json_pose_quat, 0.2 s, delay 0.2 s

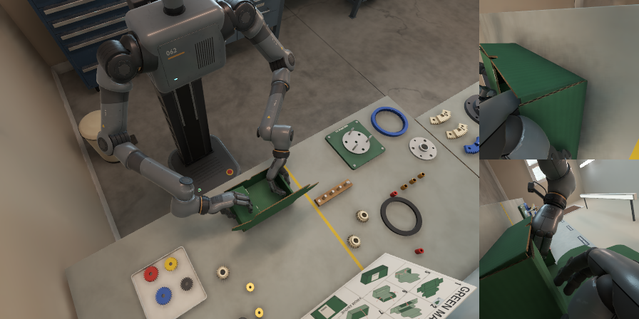R 578 -101 931, 55 38 -74, 6 87 49, 55, tips 16 11 123, 27 84 125, 6 82 125, -16 82 121. L 591 106 893, 81 13 -57, 8 94 32, 13, tips 16 -34 123, 25 -64 124, 6 -62 124, -14 -60 121. Base. Camera 820 -285 1892, -39 28 -88, 56 83 2
{"right": {"position": [0.578, -0.101, 0.931], "rotation": [0.272, 0.102, 0.927, 0.236], "gripper": 0.055, "thumb": [0.016, 0.011, 0.123], "index": [0.027, 0.084, 0.125], "middle": [0.006, 0.082, 0.125], "ring": [-0.016, 0.082, 0.121]}, "left": {"position": [0.591, 0.106, 0.893], "rotation": [0.443, 0.110, 0.880, 0.129], "gripper": 0.013, "thumb": [0.016, -0.034, 0.123], "index": [0.025, -0.064, 0.124], "middle": [0.006, -0.062, 0.124], "ring": [-0.014, -0.060, 0.121]}, "base": [0.000, 0.000, 0.000]}

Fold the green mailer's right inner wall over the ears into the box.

{"right": {"position": [0.577, -0.107, 0.906], "rotation": [0.350, 0.092, 0.920, 0.153], "gripper": 0.053, "thumb": [0.017, 0.012, 0.124], "index": [0.027, 0.081, 0.125], "ring": [-0.015, 0.082, 0.121]}, "left": {"position": [0.592, 0.106, 0.887], "rotation": [0.449, 0.107, 0.878, 0.131], "gripper": 0.011, "thumb": [0.017, -0.035, 0.122], "index": [0.025, -0.063, 0.124], "middle": [0.006, -0.062, 0.123], "ring": [-0.014, -0.061, 0.121]}}
